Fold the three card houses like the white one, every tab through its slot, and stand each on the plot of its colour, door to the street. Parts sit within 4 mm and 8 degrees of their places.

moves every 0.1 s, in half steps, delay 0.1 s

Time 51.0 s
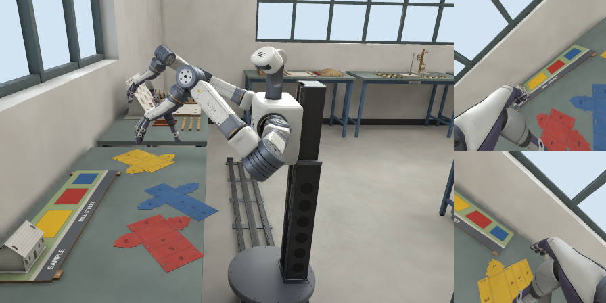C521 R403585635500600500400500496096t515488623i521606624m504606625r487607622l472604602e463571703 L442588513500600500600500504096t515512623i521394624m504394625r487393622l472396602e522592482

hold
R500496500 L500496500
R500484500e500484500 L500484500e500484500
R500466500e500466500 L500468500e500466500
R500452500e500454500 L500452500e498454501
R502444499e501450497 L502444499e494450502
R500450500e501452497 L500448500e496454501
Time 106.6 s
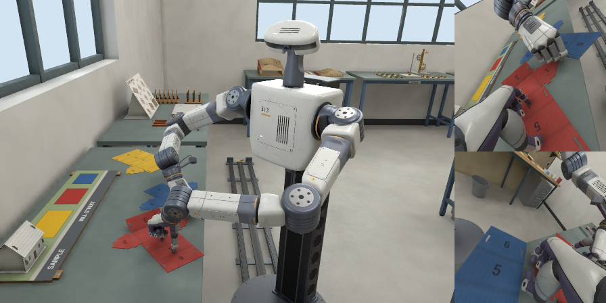C521 R463666527503600497563496422005t518533606i518561608m506543574r490540566l479539560e443612626 L451663483499600500561500420045t512494623i515411624m506457575r490460566l479461560e542609444

Lt500504500
hold
Lt500503500
Lt499502500
Lt500502500
R496506495 Lt500501500
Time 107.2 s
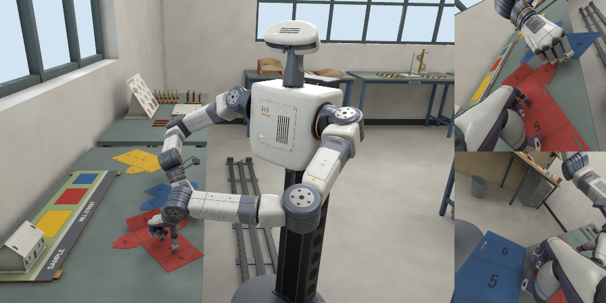C521 R465666526502600497563496422005t518533606i518561608m506543574r490540566l479539560e443613625 L451663482499600500560501420046t512494622i515410624m506457575r490460566l479461560e543609444

R490512491
R483516487
R482512485 Lt501500501
R483506487 Li500501501
R483506489t499500501 Lt500500501
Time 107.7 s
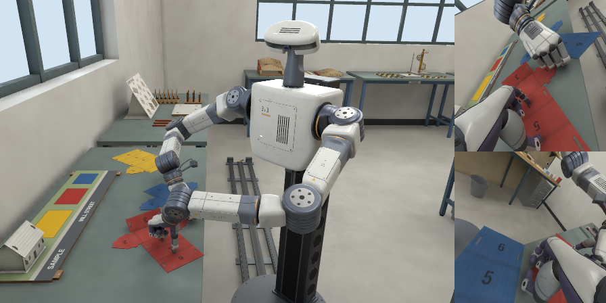C521 R463668523503600497563496422004t518533606i518560608m506543574r490540566l479539560e443615623 L451663482499600500560501420045t512493622i515410624m506457575r490460566l479461560e543609444

R486506490 Lt499500500
R488506491t499499501
R488504491 Lt499501500i500502500
R488498491
R489490493t497499501i499501500 Lt501501501
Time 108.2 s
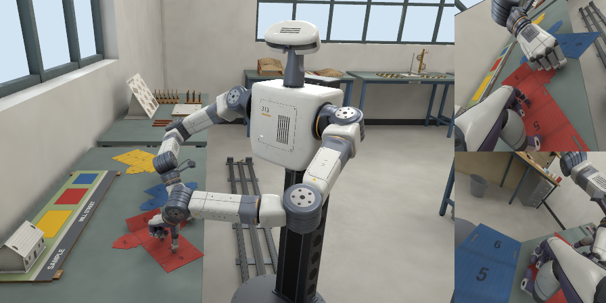C521 R461668522503600497563496422005t519533606i518561608m506543574r490540566l479539560e442616621 L451663482499600500560501420045t512493622i514410624m506457575r490460566l479461560e543609444

R491480493 Li501502500
R491472493 Lt501501500
R485466488t497501500 Lt501501500i502502500
R480460486 Lt501502500
R476460481i500499500 Lt499501501
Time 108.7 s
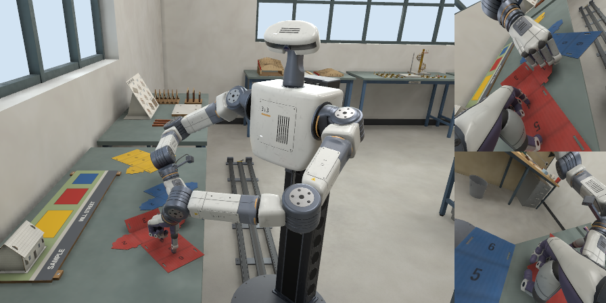C521 R460661521503600497563496422006t519532607i518562608m506543574r490540566l479539560e441614620 L451663482499600500561500420045t512494623i514410624m506457575r490460566l479461560e542609444

R472460476t496501499
R467466472 Lt499501501i502502501
R461470467
R456478465t496501499e483494466
R452484462 Lt500502500
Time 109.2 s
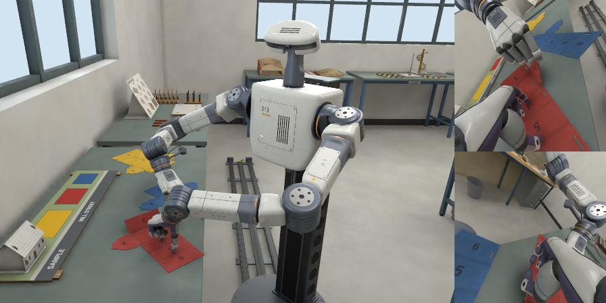C521 R453651515503600496563496422005t518532606i518561608m506543574r490540566l479539560e438613615 L451663482499600500561500421045t511494623i515411624m506457575r490460566l479461560e542609444

R450494461t496501500
R452502460t498500501
R452510462 Lt499502500i501500500
R453514464t501500501
R459518468 Lt499503500
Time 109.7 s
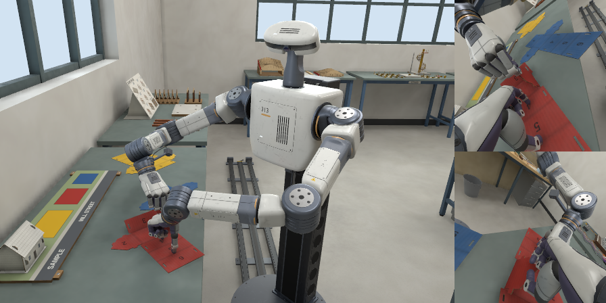C521 R441650506503600497563496422004t514533606i518561608m506543574r490540566l479539560e435613605 L451663482499600500561500420045t512494623i516411624m506457575r490460566l479461560e542609444

R464522470t502500501
R470526475t501499501 Li500500501
R467532472t501499501
R450538461t501499500
R435538449
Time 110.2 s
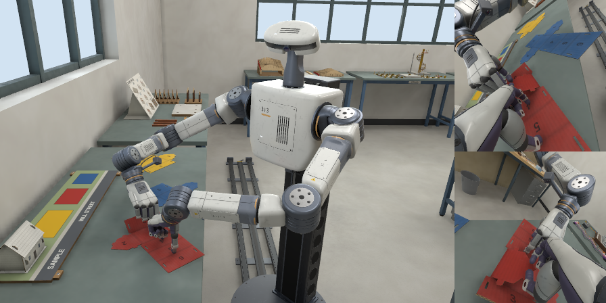C521 R433657499503600497563496422004t517533607i518561608m506543574r490540566l479539560e435615596 L451663482499600500561501420045t511494623i515412624m506457575r490460566l479461560e542609444

R425526440 Lt500504500
R420510437 Li500499500
R417500434
R420502437 Li500498500
R432510446
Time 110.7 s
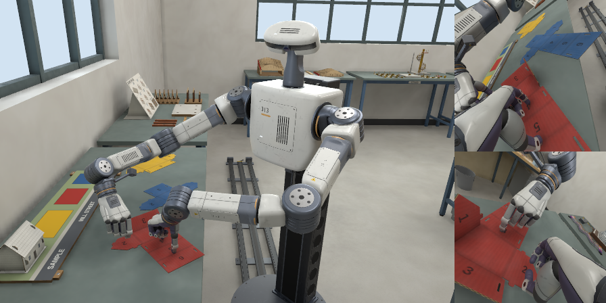C521 R414660484503600497563495422005t517533607i518561608m506543574r490540566l479539560e435613574 L451663482499600500560501420045t511495623i515412624m506457575r490460566l479461560e542609444

R443518454
R461528469
R479534484
R490528495 Li500498500
hold
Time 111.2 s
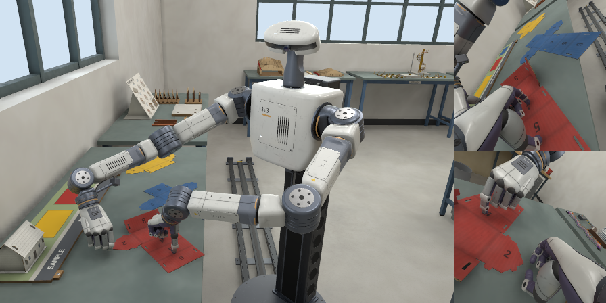C521 R404665476503600497563495422005t517533607i518561608m506543574r490540566l479539560e440604550 L451663482499600500560501420045t511494623i515411624m506457575r490460566l479461560e542609444

Li501497500
Lt500503501
R497506499
R501508497 Li500497500
R508516497500496500500 Lt499504500
R512518498500494500500
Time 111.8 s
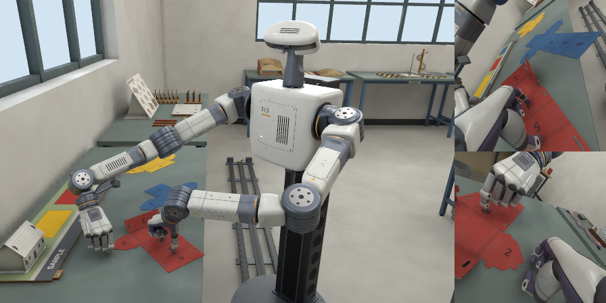C521 R404666476503600497563496422005t517533607i518561608m506543574r490540566l479539560e440604549 L451663482499600499561500420045t512494624i515411624m506457575r490460566l479461560e542609444

R513512502 Lt499505500
R511506507
R508506510
R506506506t501500500
R506506504 Lt499506499i500496500
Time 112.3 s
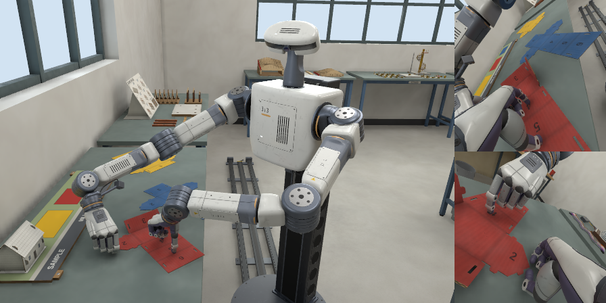C521 R407668477502600496565496424004t517533606i518561608m506543574r490540566l479539560e440608554 L451663482500600499560500420045t511494624i515411624m506457575r490460566l479461560e542609444

R503504503i500501500
R503498501
R503488501 Lt499506500
R504478501i500499499e489492517
R506472504 Lt499506500
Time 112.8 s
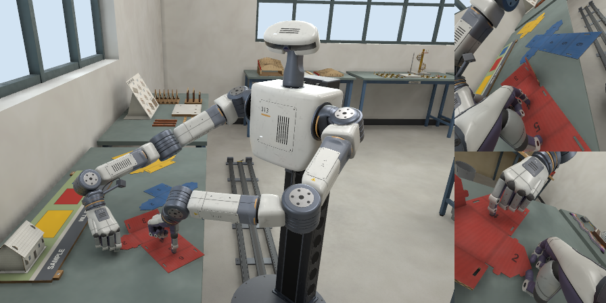C521 R408667478502600496565496424006t516532607i518563608m506543574r490540566l479539560e439610558 L451663482499600500560500420045t511494623i515411624m506457575r490460566l479461560e542609444

R509466507t503501499i500498499
R514464510 Li500495500
R520464514i500499499
R524466519t502504499i501497499m500500499r500500499l500500499
R530470523t502506498i501494498m500500497r500500497l500500497
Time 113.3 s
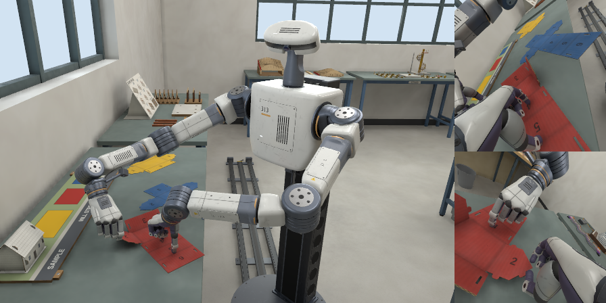C521 R411657480502600496565496424006t516531606i518562608m506543574r490540566l479539560e435609566 L451663482499600500560500420045t511495623i515411624m506457575r490460566l479461560e542609444

R535476528t502508497i501493497l501500497
R539484531t502505498i501496498m500500497r500500497 Li499495499
R542492534m500500497r500500497l501501498
R539492533t500497502i499503502m500500502r500500502l500500502
R540498535i499503502m500500502r500500502l500500502 Li500498500
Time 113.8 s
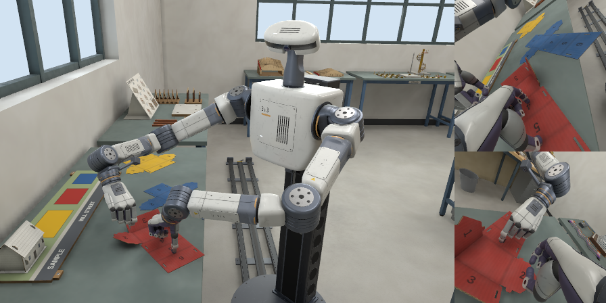C521 R419650487502600497565496424000t518537604i519558606m506543571r490540563l479539557e433611579 L451663483499600500560500420047t511495623i515409624m506457575r490460566l479461560e542609444

R539508533l500499503
R537516532m500500502r500500502l500500502e502506546 Li500499501
R533522528m500500502 Li500500501
R530526523
R524528519 Li500501500
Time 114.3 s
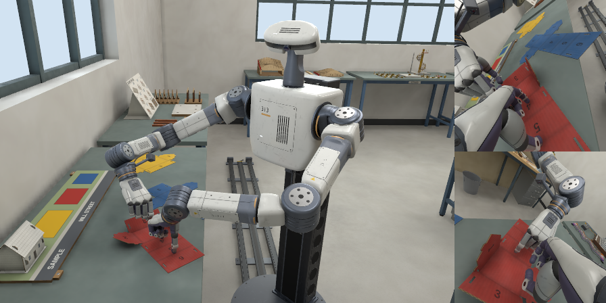C521 R431652497502600496565496424004t517533606i518561608m506543573r490540566l479539559e434613592 L451663483499600500560500420048t511495623i515408624m506457575r490460566l479461560e542609444

R515516514
R506488506 Li500501500
R496458495503500497500 Lt499504500i500502500
R481438483506500494500
R463442468509500490500
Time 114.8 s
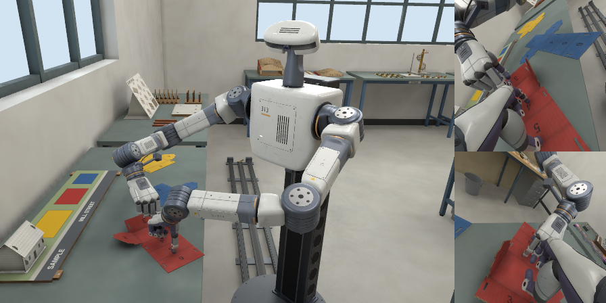C521 R435651501503600497565496424004t517533607i518561608m506543574r490540566l479539560e434614596 L451663483499600500560500420048t511496623i515409624m506457575r490460566l479461560e542609444

R444464450512500485500 Li501503500
R435492442515500482500 Lt500503500
R435508442517500481500
R445514452517500481500 Li501503501
R458516464517500481500 Lt499502500i500504501
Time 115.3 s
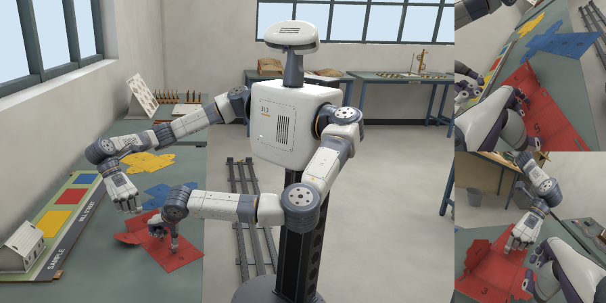C521 R422643490516598507564495423004t517533607i518561608m506543574r490540566l479539560e432607574 L451663483500600499560500420048t511496623i515409624m506457575r490460566l479461560e542609444

R472516476514500486500
R487512488508500493500 Li500505501
hold
hold
Lt500502500i501506500
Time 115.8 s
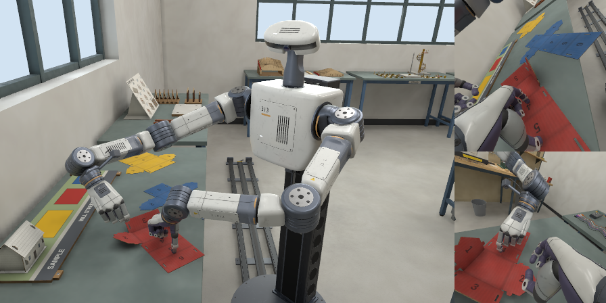C521 R417645485526595516564496423004t517533607i518561608m506543574r490540566l479539560e435601557 L451663483499600500560500420048t511496623i515409624m506457575r490460566l479461560e542609444

hold
Li501506500
R497504497
hold
Lt500501500i501507500
R499504496 Li501507501
hold
Lt500500501i500507501
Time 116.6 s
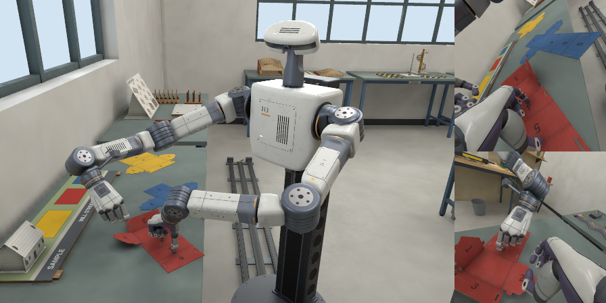C521 R417645485526595516564496423004t517533607i518561608m506543574r490540566l479539560e435601557 L451663483499600500560500420048t511496623i515410624m506457575r490460566l479461560e542609444

R497504497
R496516495504500494500
R496528495509500490500
R499530496509500490500
R500522500 Lt500499500
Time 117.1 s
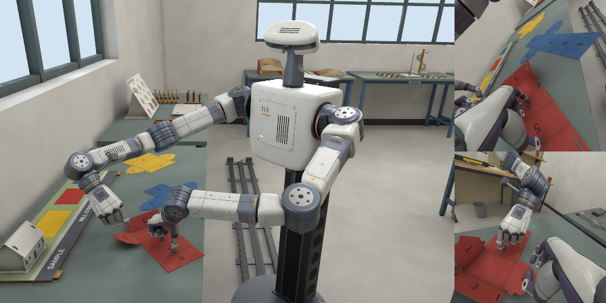C521 R417649485530593520563496423004t517533607i518561608m506543574r490540566l479539560e437600553 L451663483499600500560500420047t511496624i515411624m506457575r490460566l479461560e542609444

R501514502
R499510503
R503504503494500508500 Li501506500
R512500509487500517500
R515498514483500519500e478536595
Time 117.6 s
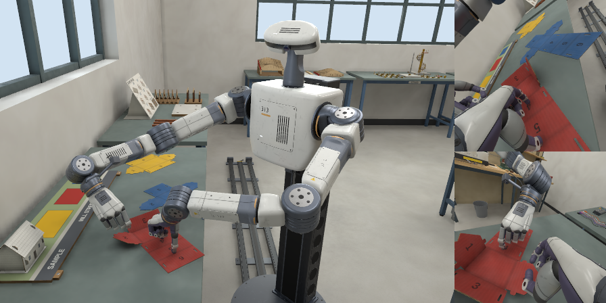C521 R418651486527595518564497423004t517533607i518561608m506543574r490540566l479539560e437602554 L451663483499600500560500420046t511495623i515411624m506457575r490460566l479461560e542609444

R513496512485502516500
R512498509486502515500
R513500508486500515500
R515502512485500518500
R515504514481500519500 Li501505501
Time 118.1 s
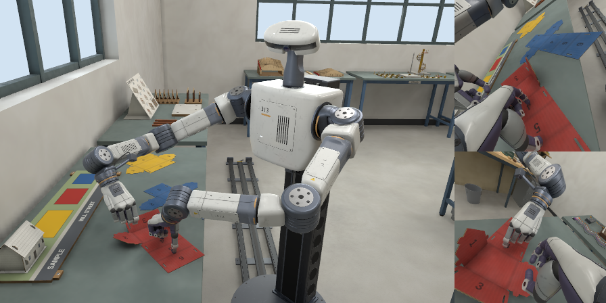C521 R422650489511599505564496423004t517533607i518561608m506543574r490540566l479539560e433609574 L451663483499600500560500420046t511496623i515412624m506457575r490460566l479461560e542609444

R510508511485500516500 Li501504501
R504512505
hold
R497506497
hold
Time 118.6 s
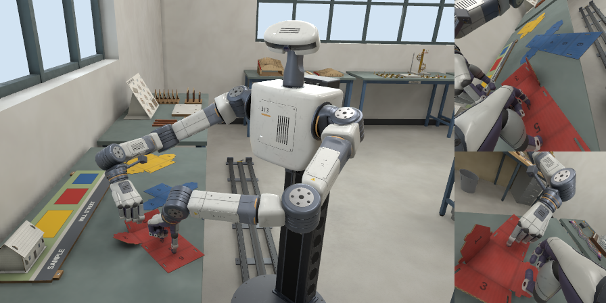C521 R424651491502600497564496423004t517533607i518561608m506543574r490540566l479539560e433612584 L451663483499600500561501420046t511495623i515411624m506457575r490460566l479461560e542609444

hold
R485504486 Li500504500
R469506473
R456506459 Li500503500
R444508450 Li501503500
R438512446
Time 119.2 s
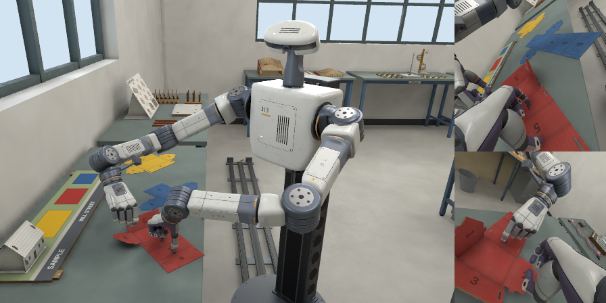C521 R420651488503600496564496423004t517533607i518561608m506543574r490540566l479539560e433611577 L451663483499600500560500420046t511495623i515412624m506457575r490460566l479461560e542609444

R441518449
R456536460
R470550475
R488542491 Li500503501
R501522502
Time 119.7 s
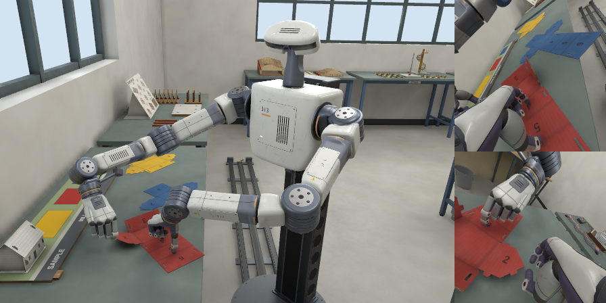C521 R407656477503600497564495423004t517533607i518561608m506543574r490540566l479539560e437605556 L451663483499600500560500420046t511495623i515411624m506457575r490460566l479461560e542609444

R510512509
R510510511 Lt500501500
R510510509
R508508506 Li501502500
R509496507
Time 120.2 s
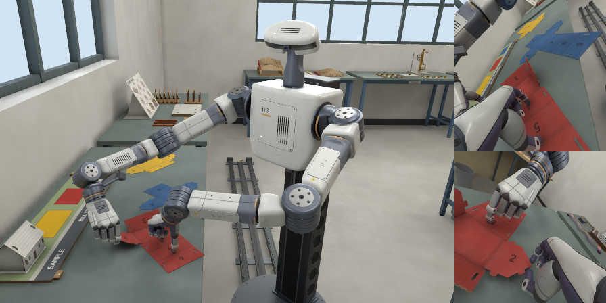C521 R409661479502600497564496423004t517533607i518561608m506543574r490540566l479539560e437609561 L451663483499600500560501420046t511495623i515411624m506457575r490460566l479461560e542609444

R512484509e489498529
R515476514
R518470515
R524472519
R527474522 Lt500500501i500502501
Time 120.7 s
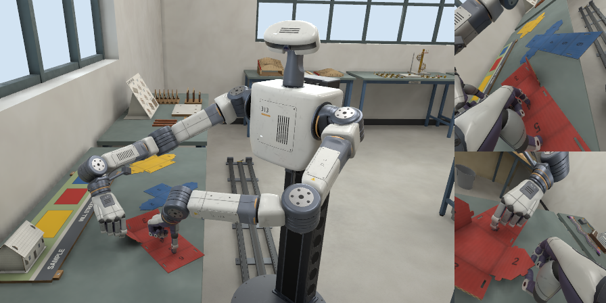C521 R413656482502600497564496423004t517533606i518561608m506543574r490540566l479539560e435609569 L451663483499600500560500420046t511495623i515411624m506457575r490460566l479461560e542609444

R531480527
R533484528
R539490531
R539496533t501499500
R539504533t501500500
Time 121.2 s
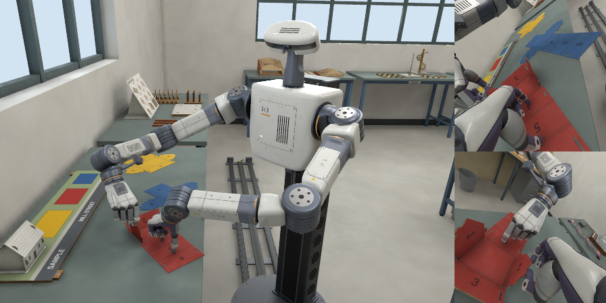C521 R422650489502600496564496423004t517533607i518561608m506543574r490540566l479539560e433611581 L451663483499600500560500420046t511495624i515411624m506457575r490460566l479461560e542609444

R539512531
R536518530 Li500501500
R530520525
R524526521 Lt500501500
R521524518
